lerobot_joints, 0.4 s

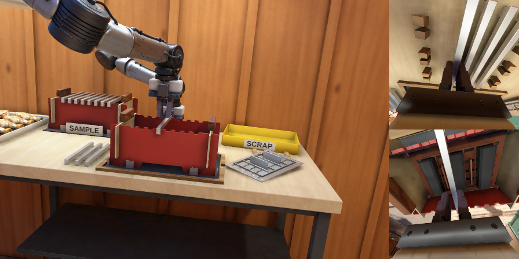R joints 57 6 -86 73 58 -82 -21, 495 47 1010, -1 0 -100, 100 -1 -1, 16. L joints 23 32 -43 76 40 -76 116, 475 295 884, 0 0 -100, 100 -1 0, 11. Torso joints 593. Base. Camera 681 -945 1219, -9 97 -25, 99 11 7
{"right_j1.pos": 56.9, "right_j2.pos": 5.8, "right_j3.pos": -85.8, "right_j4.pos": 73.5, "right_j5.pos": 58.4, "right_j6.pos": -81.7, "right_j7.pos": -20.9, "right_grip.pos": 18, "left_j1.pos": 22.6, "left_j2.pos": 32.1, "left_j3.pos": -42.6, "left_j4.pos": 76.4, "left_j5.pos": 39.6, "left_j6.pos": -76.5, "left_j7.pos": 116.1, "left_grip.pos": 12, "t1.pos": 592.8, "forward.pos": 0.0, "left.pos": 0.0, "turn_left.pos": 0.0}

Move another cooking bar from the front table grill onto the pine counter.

{"right_j1.pos": 56.2, "right_j2.pos": 5.6, "right_j3.pos": -86.1, "right_j4.pos": 72.4, "right_j5.pos": 57.8, "right_j6.pos": -80.6, "right_j7.pos": -21.3, "right_grip.pos": 18, "left_j1.pos": 22.5, "left_j2.pos": 31.5, "left_j3.pos": -42.8, "left_j4.pos": 75.2, "left_j5.pos": 39.2, "left_j6.pos": -75.6, "left_j7.pos": 115.7, "left_grip.pos": 7, "t1.pos": 592.7, "forward.pos": 0.0, "left.pos": 0.0, "turn_left.pos": 0.0}
